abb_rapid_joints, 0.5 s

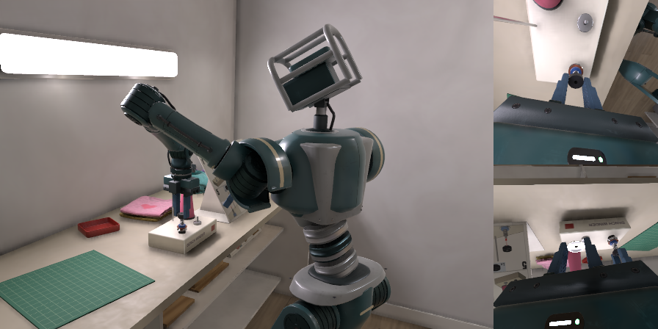R joints 89 20 -91 127 -121 79 -109, 367 44 133, 41 33 -85, -62 78 0, 31. L joints -46 141 37 117 113 -58 166, 400 210 119, 0 0 -100, -94 -34 0, 27. Torso joints 394. Base. Camera -648 864 553, 73 -65 -21, -66 -75 3
T_ROB_R: MoveAbsJ [88.8,20.2,-90.7,126.8,-121.4,78.5,-108.5], vmax, fine, tool0;
T_ROB_R: g_MoveTo 31.4;
T_ROB_L: MoveAbsJ [-46.0,141.5,36.6,117.5,113.3,-57.9,165.7], vmax, fine, tool0;
T_ROB_L: g_MoveTo 26.8;
Set_torso [393.8];
Set_base [0.0,0.0,0.0];

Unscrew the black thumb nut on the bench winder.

T_ROB_R: MoveAbsJ [88.8,20.2,-90.8,126.9,-121.4,78.5,-108.5], vmax, fine, tool0;
T_ROB_R: g_MoveTo 27.7;
T_ROB_L: MoveAbsJ [-45.9,141.6,36.9,117.4,113.7,-58.2,165.7], vmax, fine, tool0;
T_ROB_L: g_MoveTo 41.8;
Set_base [0.1,0.2,0.0];
